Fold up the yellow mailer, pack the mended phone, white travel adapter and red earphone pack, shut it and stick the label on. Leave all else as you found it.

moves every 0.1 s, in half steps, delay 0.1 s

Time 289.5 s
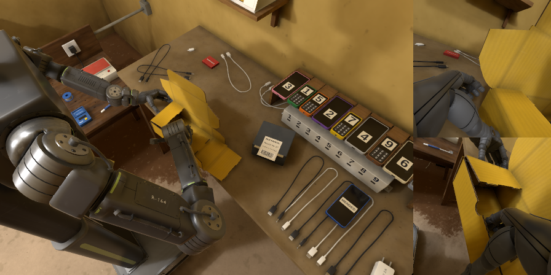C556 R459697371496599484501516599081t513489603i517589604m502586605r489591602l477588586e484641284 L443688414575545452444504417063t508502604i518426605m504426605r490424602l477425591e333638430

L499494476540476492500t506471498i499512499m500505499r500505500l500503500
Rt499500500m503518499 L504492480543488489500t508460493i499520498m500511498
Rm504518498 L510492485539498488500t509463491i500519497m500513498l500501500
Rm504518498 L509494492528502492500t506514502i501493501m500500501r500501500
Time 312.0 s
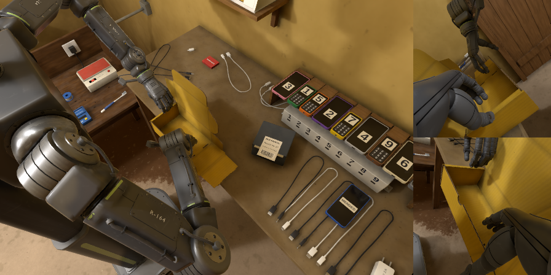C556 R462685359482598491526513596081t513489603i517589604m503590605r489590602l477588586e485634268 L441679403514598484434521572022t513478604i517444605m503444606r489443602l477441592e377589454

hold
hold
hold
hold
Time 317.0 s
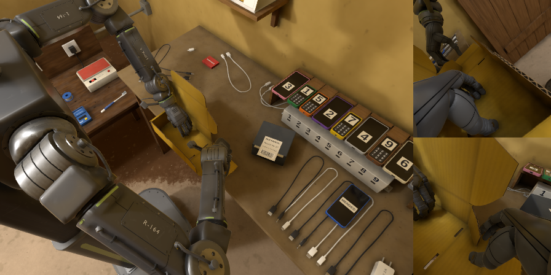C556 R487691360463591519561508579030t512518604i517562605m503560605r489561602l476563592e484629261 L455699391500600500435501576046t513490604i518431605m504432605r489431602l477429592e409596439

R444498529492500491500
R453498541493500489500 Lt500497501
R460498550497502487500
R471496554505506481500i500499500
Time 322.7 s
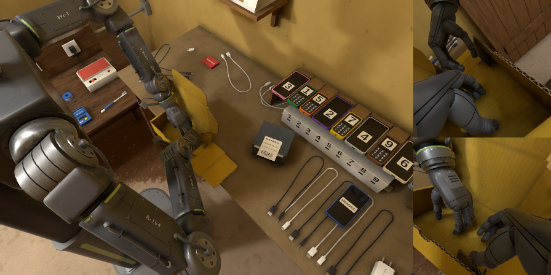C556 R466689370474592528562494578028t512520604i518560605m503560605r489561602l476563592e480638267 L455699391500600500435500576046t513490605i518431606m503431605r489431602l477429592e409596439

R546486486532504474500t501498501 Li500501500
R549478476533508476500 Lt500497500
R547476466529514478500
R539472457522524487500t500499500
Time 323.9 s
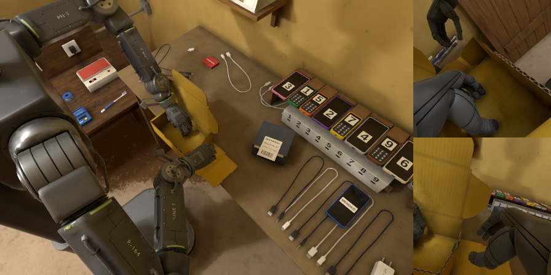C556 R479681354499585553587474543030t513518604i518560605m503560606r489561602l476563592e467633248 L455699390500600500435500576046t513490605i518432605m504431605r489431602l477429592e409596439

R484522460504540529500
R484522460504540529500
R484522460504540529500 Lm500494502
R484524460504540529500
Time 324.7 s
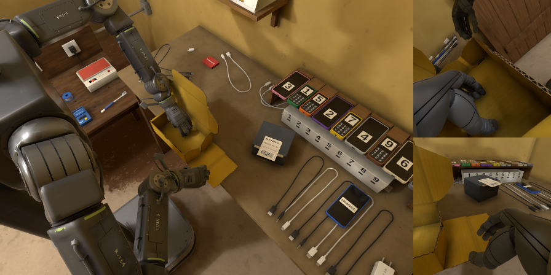C556 R474688341497581559600504501030t513518604i518560605m503560606r489561602l476563592e456635243 L455699391501600500435501576046t513490604i517432605m503431605r489431602l477429592e408596439

R491538482517534530500
R496542489522532529500
R498546493525530529500
R500546497527530527500
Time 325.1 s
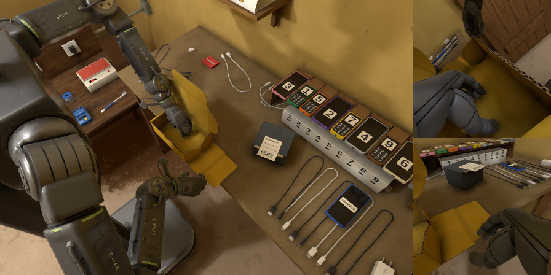C556 R472693338496575566596521482030t513518604i518560605m503560606r489561602l476563592e451636241 L455699391501600500435501576046t513490604i517432605m503431605r489431602l477429592e408596440

R498548499528530529500
R498548499528530529500 Li501498500
R498548499528530529500e438524508
R497548500527530527500e424528512
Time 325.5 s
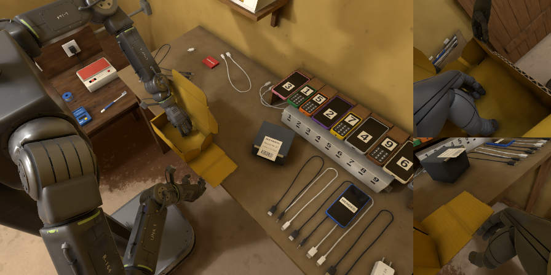C556 R472700338497564577588539472030t513518604i518560605m503560606r489561602l476563592e444638241 L455699391501600500435501576046t513490604i517432605m503431605r489431602l477429592e408596440

R499544502527530527500e416530519
R502540504528532526500e414532525
R504536508528532526500e416532532
R507532511528534523500e418532538
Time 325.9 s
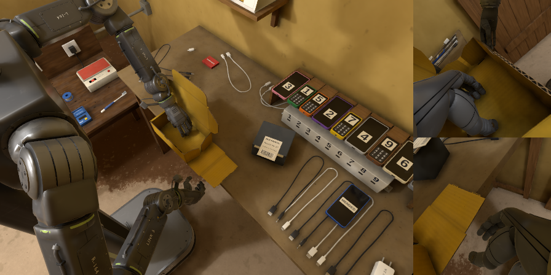C556 R471706339501551586576556466030t513518604i518560605m503560606r489561602l476563592e433643244 L455699391501600500435501576046t513490604i518431605m503431605r489431602l477429592e408596440

R505528512526532522500e423528542
R505520509518524515500 Lm501495502
R503512505511514509500 Lt500497501i500499501
hold
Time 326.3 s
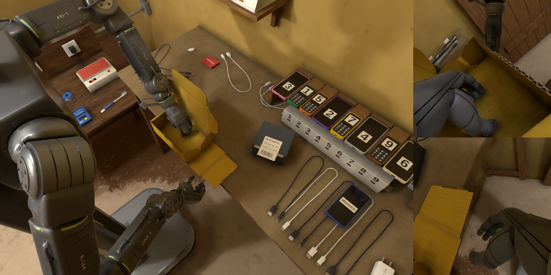C556 R472711340511539591562569463030t513518604i518560605m503560606r489561602l476563592e421647249 L455699391501600500435501576046t513490604i518431605m503431605r489431602l477429592e408596440

hold
hold
R511500509e498508509
R520500517e500516518 L497522500t500498500i500498500
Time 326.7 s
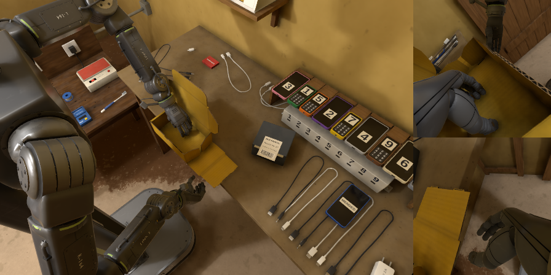C556 R473711340513537592560571463030t513518604i518560605m503560606r489561602l476563592e419648250 L455699391501600500435501576046t513490605i518432606m503431605r489431602l477429592e408596439

R528496523
R528488523
R524474515
R516460506498500499500 Li499498499
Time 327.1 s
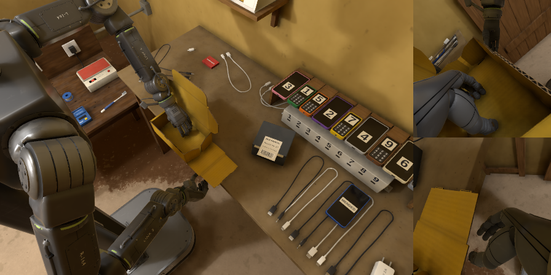C556 R476710344513537592560571463030t513518604i518560605m503560606r489561602l476563592e421650253 L455699391501600500435501576046t513490605i518431606m503431605r489431602l477429592e408596440

R509448502496498492500
R503444505492494485500
R501448508491488477500t503499501 Li500501500
R501454511490482471500t504498501e505492488
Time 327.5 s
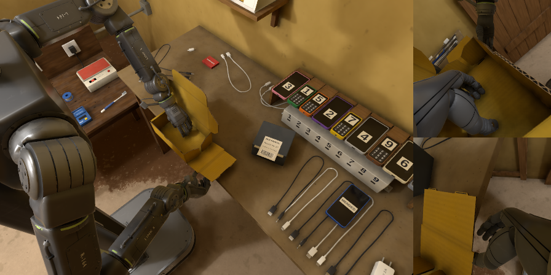C556 R478704344513539591563568462029t510519604i518560605m503560606r489561602l476563592e421649252 L455699391501600500435500576047t513490605i517430605m503431605r489431602l477429592e409596439

R503464513490476465500t505498501e512490486
R501470514491472464500e517490486
R501474514491468464500t506498500e519490487
R501476514491468464500e520490485
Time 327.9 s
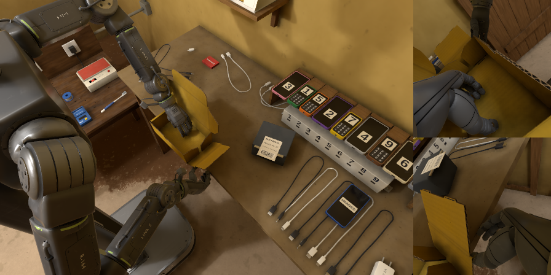C556 R478697345509542590577554467029t511518605i518560605m503560606r489561602l476563592e422648250 L455699391501600500435500576046t513490605i517431605m503431605r489431602l477429592e409596439

R501480514493466465500e528490485
R503482515496464468500e537490484
R504486517498462472500e552486481
R507488519501458474500e565484481 Lt499498500m500495502
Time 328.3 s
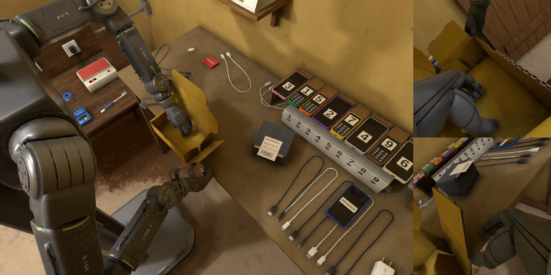C556 R477694347501545590591537481030t514518604i518560605m503560606r489561602l476563592e426646248 L455699391501600500435500576046t513490605i517431605m504431605r489431602l477429592e409596439

R507490519501458477500
R509490521502456478500t501498501
R506488521502456478500
R506490521502458478500
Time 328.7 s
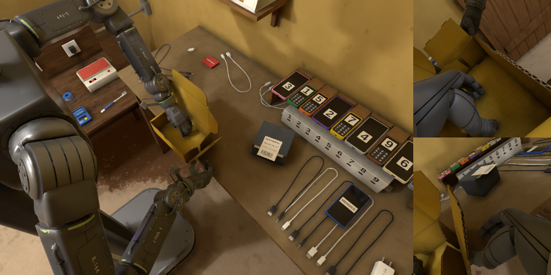C556 R478692350487545588597524502030t514518604i518560605m503560606r489561602l476563592e436644245 L455699390501600500435500576046t513490604i517431605m503431605r489431602l477429592e409596439

R503492515500468484500t501499500 Li501500501
R502496510t501499500
hold
Rt501499500
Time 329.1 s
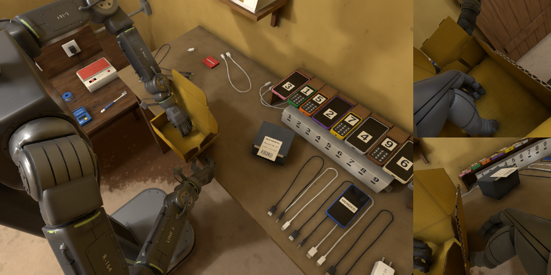C556 R478691352475546585597514521030t513518605i518560605m503560606r489561602l476563592e446641244 L455699390501600500435501576046t513491604i517431605m503432605r489431602l477429592e408596440

R500500503500500500500 Li501500500
hold
R502500504t501497500i500502500m500503500r500503500l500502500
R505496512501498493500t501491500i500508500m500508500r500508500l501505500 Lt499497500
R509492523504496485500t501488499i500509500m500509499r500509500l500508500
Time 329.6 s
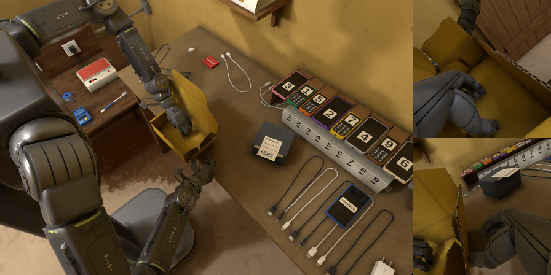C556 R478691352474546585597514522033t513517605i518561605m503562606r489562602l476564592e446641244 L455699390501600500435501576046t513490604i518431605m504432605r489431602l477429592e408596440

R511490533505496478500t501488499
R515488538506494477500t502491500
R514488543507488472500t503494500 Lt499496501m500494502
R513488547509478468500t504497500
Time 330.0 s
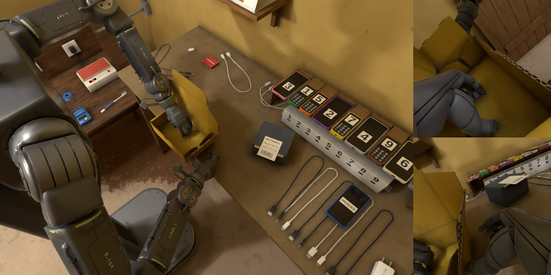C556 R481689357477547585597503525053t510505604i518569605m503570605r489570602l476571592e445644247 L455699390501600500435501576046t513491604i518432605m503432605r489431602l477429592e408597440

R510488550511472465500t506500500
R509488552511470462500t508502501
R504488542512472461500t509503501 Lm500493502
R497488531511476459500t511504501 Lt499495500
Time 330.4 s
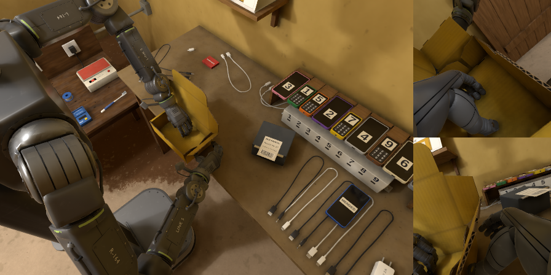C556 R483687363472547584589480541055t507503603i518570605m503570605r489570602l476571592e448648253 L455699390500600500435500576046t513491605i518432605m503433605r489431602l477429592e409596439

R492488522510478456500t512506501
R488488514512480455500t512507501 Lm500492501
R488488508512480455500t509507501e455526525
R488490508512480455500t509508500
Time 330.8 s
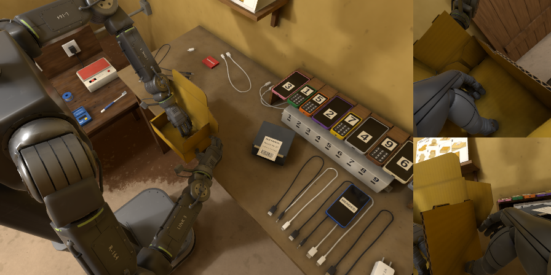C556 R482685365473549583578461549053t512505604i518570605m503570605r489570602l476571592e445650255 L455699390500600500435500576046t513490605i518431605m503432605r489431602l477429592e409596439

R487490510512478458500t509508500 Lt499495499
R487492510512474461500
R487492510512470463500t508508500 Lt500495499
R487492510511466465500t507508500 Lm500493502
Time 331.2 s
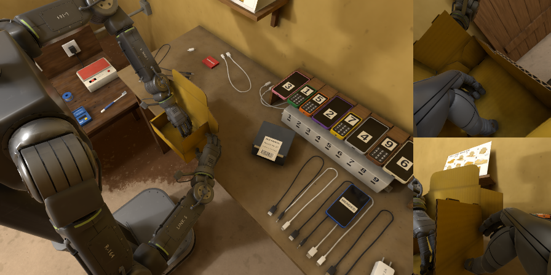C556 R480684365474550582560442555050t514507604i517570605m503570605r489570602l476571592e441653258 L455699390500600500435500576047t512490604i518431605m503431605r489431602l477429592e408596439

R487492510510464466500
R487494510509462468500t506508500
R485494508510462469500i501499500
R484496507510460469500t505507500 Lt499494500
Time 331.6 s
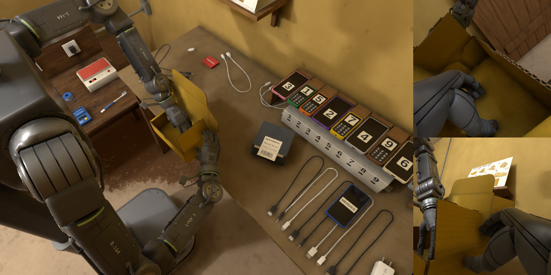C556 R479683366466552579534429561049t515509605i517570605m503570605r489570602l476571592e447654262 L455699390501600499435501576047t513491604i518431605m503431605r489431602l477429592e408597440

R484496507510460469500t504507500 Lt499494500
R482496506509460468500 Lt499494501
R483498504509462468500i501498500
R483498504509462468500t503505499e535500527
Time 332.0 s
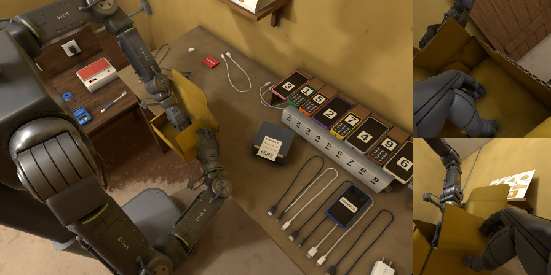C556 R477682366460554574511422562047t514510605i517570605m503570605r489570602l476571592e452654264 L455699390501600499435501576047t513491604i518431605m503431605r489431602l477429592e408597440

R485498503509462468500 Li499500500
R483498504506462468500
R483500504494468466500t502504500 Lt499494500
R484502507481474466500t502503500 Lm500494502
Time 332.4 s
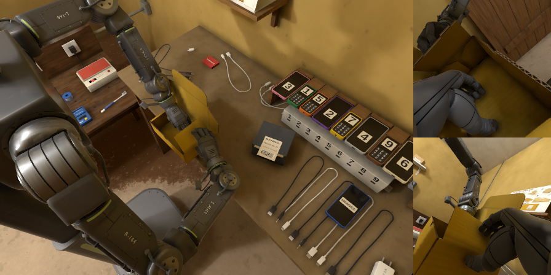C556 R475682366456558568485420558046t514511604i518570605m503570605r489570602l476571592e458653268 L455699390500600500435500576047t512490605i518431605m503431605r489431602l477429592e409596439

R485504511471480466500
R485506511464484468500t502502500
R487508513462486468500
R485510511462488468500t501501501
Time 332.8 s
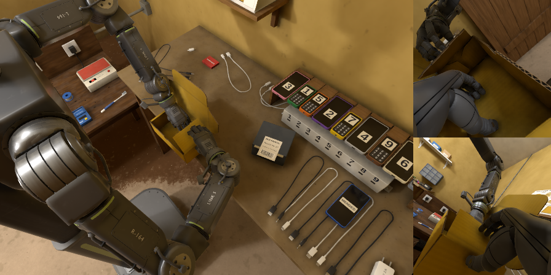C556 R473682367461575554465434566046t514511604i518569605m503570605r489570602l476571592e465649267 L455699390500600500435500576047t512490605i518431605m503431605r489431602l477429592e409596439

R485510511463488466500i500499501m501500501 Li500501501
R487512510463488466500t501500501i499500500 Lt500494500
R488512511463488466500t501501500i499501500m501499501
R489512509463490466500
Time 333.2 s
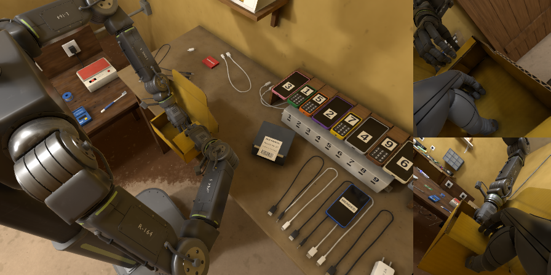C556 R471684368472590535450456574048t513509605i518568606m504570605r489570602l476571592e474644268 L455699390501600500435501576046t512490605i518431606m503431605r489431602l477429592e408596439

R491512508463490466500i500501500 Li500501500
R492512506462490468500
R492514506462488468500t500502500 Lm501495502
R493512505465488470500t500502500
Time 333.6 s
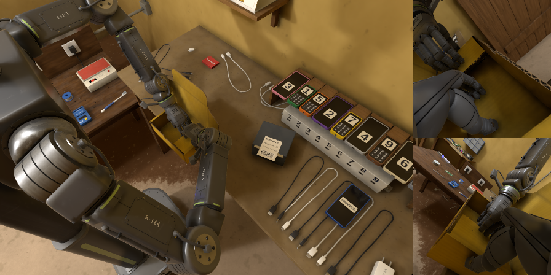C556 R470687368490599512439485577048t514509605i517569605m504569605r489570602l476571592e481640274 L455699391501600500435501576046t513490605i518431606m503431605r489431602l477429592e408596440

R496510505475492477500
R497506503486496486500 Li500501499
Rm499501500 Lt500495500
R500502500t499502500
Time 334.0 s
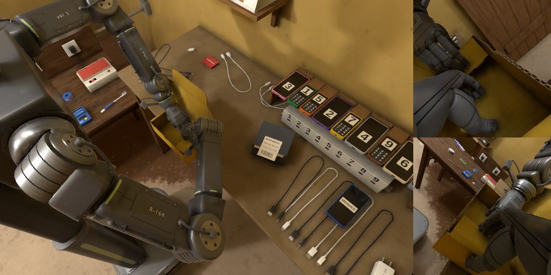C556 R470688368500600501435499576048t514509605i517570605m504569605r489570602l476571592e483640279 L455699391501600500435501576046t513490605i518432605m504430605r489431602l477429592e408596440

Lm500496502
Rt499502499
R502504501t499500500i500497500m500497500r500497500l501497500
R501514498500500503500i500495500m500495500r500495500l501495500
R503526497500500506500t500499500r500495500l500495500
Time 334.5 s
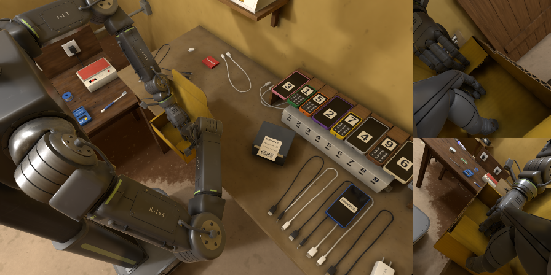C556 R470688368500600500435500576048t513509604i517569605m503570605r489570602l477571592e483640279 L455699391501600500435501576046t513490605i518432605m504431605r489431602l477429592e408596439

R505530494499500510500i500495500m500495500r500495500l500495500
R506526492497500513500i500495500m501500500r500495500l500495500
R508520491498500514500t500502500i500499500m501500500r500495500 Lm500497502
R509514492500500516500t500509500i500497500m500498500
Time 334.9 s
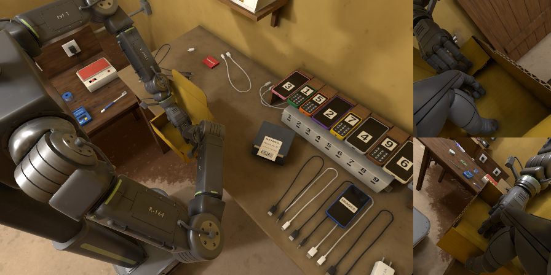C556 R470691368496600500435497576044t513508604i517563605m503566605r489563602l477564592e482641279 L455699391501600500435501576046t513490605i518432605m504430605r489431602l477429592e409596439

R509514492500498516500r500498500
R509512492500498518500t500508499i500496499m500496499l500497500
R509512492500498518500t500506499i500494499m500495499l500495500 Lt501496500
R509512492500500518500t500505499i500494499
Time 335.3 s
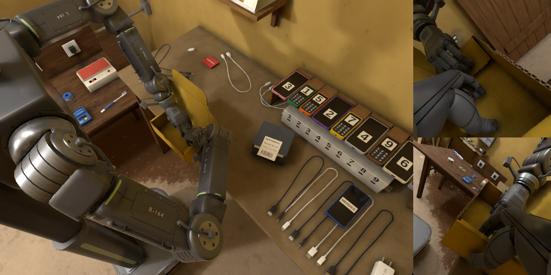C556 R471694366486599500435490575032t513517604i517561605m504563605r489561602l477560592e482642279 L455699391501600500435501576046t513490605i518432605m504430605r489431602l477429592e409596439

R509512492501500517500m500497500l500497500 Lm499498502
R509510492501498517500t500505499i500494499m500497500r500498500l500497500
R509510492503498515500t500505499i500494499m500497500l500499500
R509510492504498514500t500506499i500494499m500497500r500498499
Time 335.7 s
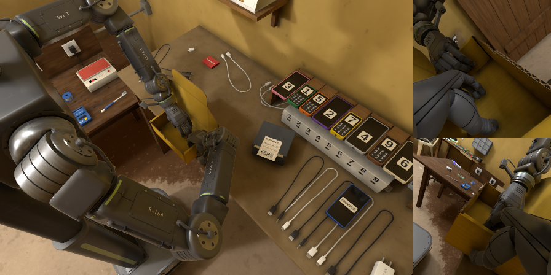C556 R472695365477597501436484575024t513522603i517558605m503559604r489560602l477557592e481642279 L455699391501600500435501576046t513490604i518432605m503431605r489431602l477429592e409596439

R508512494502500510500t500506499i500493499m500496500r500498499
Rt500506499i500491498m500495499 Lt501496500
R505510494497500500500t500506499i500490498m500494499
R505512494494500498500t500507498i500489497
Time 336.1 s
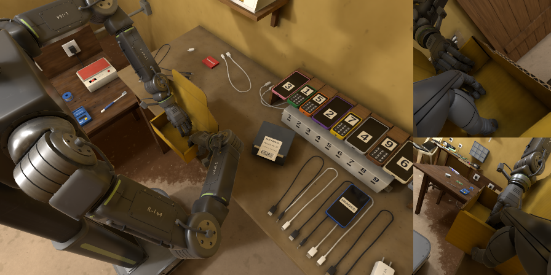C556 R473695365471596503436479574021t513526603i518558605m503559605r489560602l477559592e481643280 L455699391501600500435501576046t512489604i518432605m503430605r489431602l477429592e409596439

R505516494491500495500t501508498i500489497 Lt501497500m500499501
R504520495488500493500t501509497i499488497m500494498r501498500
R504526495488500490500t501509497m500493498 Lm500500501
R505530494t501511496
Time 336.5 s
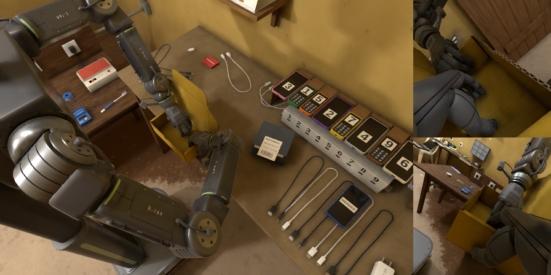C556 R473696365473596500436482574019t513526603i518558605m503559605r489560602l477558592e481643281 L455699391501600500435501576046t512489604i518432605m503430605r489431602l477429592e409596439

R505530494t501512496i500487497 Li500499501m501501502
R506528492493502496500t501513496 Lt502498501
R506528492494502498500t501514495i500486496
Rt501515495i499485496m500492498 Lm501502502
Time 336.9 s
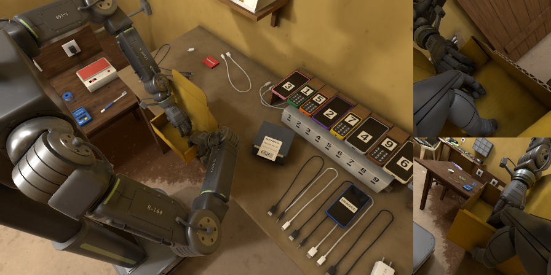C556 R473696365476597498435485575019t514527602i518558605m503559605r490560602l477559592e482643281 L455699391501600500435501576045t512489604i518432605m503430605r489431602l477429592e408597439

Rt501516494r500497499
Rt501517494i499483495m500491498 Lt502499501m501502501
R505524494 Li499498500m501502501
R501512496502502504500t501519493i499482495m500490498
R496502499508500509500 Lm501502501
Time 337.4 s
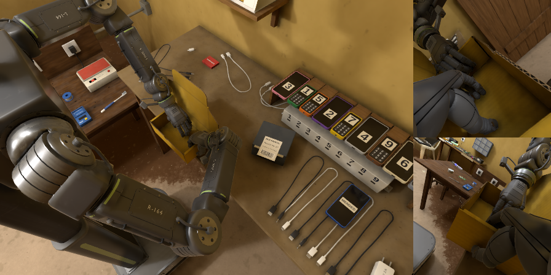C556 R473696365475597498435485575019t514527602i518558605m503560605r490561602l478559592e481643281 L455699391501600500435501576046t512489605i517432606m503430606r489431602l477429592e409596439

R496500499509500511500t502521491i499481494 Lt502499500
R496500499 Lm501502501
Rt502524490i499481494m500490497r500497500 Li500498500
Rt503525489l500498500
